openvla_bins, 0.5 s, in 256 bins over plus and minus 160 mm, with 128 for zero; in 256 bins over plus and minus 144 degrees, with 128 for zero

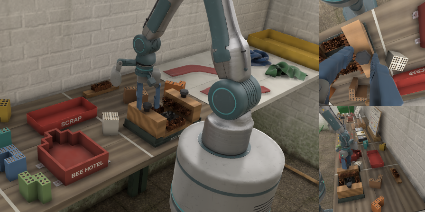R -69 -2 1465, -10 88 47, -99 -3 -16, 48. Base. Camera 843, 11 -87 -48

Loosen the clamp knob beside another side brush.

139 123 141 122 178 155 135 128 128 128
